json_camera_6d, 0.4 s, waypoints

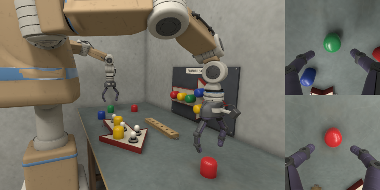R 220 163 564, 0 99 16, -90 7 -42, 74, tips 0 -45 146, 0 45 146. L -246 35 1346, 0 99 16, 91 -7 41, 74, tips 0 46 146, 0 -45 146. Base. Camera 351, 0 -99 -16
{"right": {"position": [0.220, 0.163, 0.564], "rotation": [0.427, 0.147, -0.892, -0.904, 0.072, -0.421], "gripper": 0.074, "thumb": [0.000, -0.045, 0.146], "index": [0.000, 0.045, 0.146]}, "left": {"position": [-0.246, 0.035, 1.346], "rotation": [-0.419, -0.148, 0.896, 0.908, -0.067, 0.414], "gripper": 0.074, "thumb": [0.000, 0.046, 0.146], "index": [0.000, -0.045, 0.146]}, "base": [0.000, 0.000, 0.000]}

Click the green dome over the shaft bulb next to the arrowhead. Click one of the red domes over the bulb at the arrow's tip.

{"right": {"position": [0.219, 0.211, 0.571], "rotation": [0.427, 0.146, -0.892, -0.904, 0.071, -0.421], "gripper": 0.057, "thumb": [0.000, -0.036, 0.146], "index": [0.000, 0.037, 0.146]}, "left": {"position": [-0.248, 0.083, 1.354], "rotation": [-0.419, -0.149, 0.896, 0.908, -0.067, 0.414], "gripper": 0.060, "thumb": [0.000, 0.039, 0.146], "index": [0.000, -0.036, 0.146]}, "base": [0.000, 0.000, 0.000]}
